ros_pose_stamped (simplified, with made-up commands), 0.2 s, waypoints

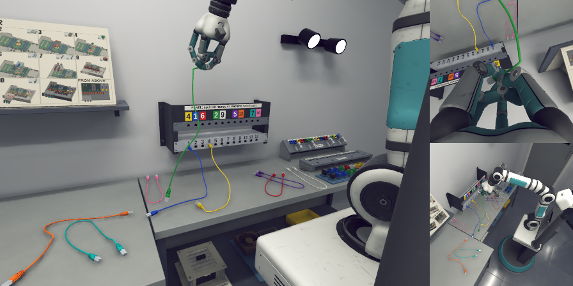R 546 175 1345, 40 14 -91, 83 37 42, 5, tips 0 -5 139, -14 5 115, 5 9 139, -8 14 140, 20 7 90. Base. Camera -142 447 1308, 87 -40 -27, -41 -91 2
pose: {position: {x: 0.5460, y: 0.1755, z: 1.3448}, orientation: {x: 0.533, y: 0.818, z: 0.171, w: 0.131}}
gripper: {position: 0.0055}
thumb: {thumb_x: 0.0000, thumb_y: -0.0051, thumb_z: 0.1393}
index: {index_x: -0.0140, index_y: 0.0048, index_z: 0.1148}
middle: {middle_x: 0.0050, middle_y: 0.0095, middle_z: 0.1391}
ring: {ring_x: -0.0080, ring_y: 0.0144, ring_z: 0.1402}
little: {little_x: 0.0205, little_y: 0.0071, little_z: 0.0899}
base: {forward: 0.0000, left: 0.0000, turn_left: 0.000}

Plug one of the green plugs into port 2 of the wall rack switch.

pose: {position: {x: 0.5447, y: 0.2155, z: 1.3326}, orientation: {x: 0.529, y: 0.822, z: 0.178, w: 0.115}}
gripper: {position: 0.0000}
thumb: {thumb_x: 0.0000, thumb_y: 0.0101, thumb_z: 0.1259}
index: {index_x: -0.0183, index_y: 0.0058, index_z: 0.1072}
middle: {middle_x: 0.0005, middle_y: -0.0015, middle_z: 0.1311}
ring: {ring_x: -0.0040, ring_y: 0.0016, ring_z: 0.1331}
little: {little_x: 0.0199, little_y: 0.0066, little_z: 0.0936}
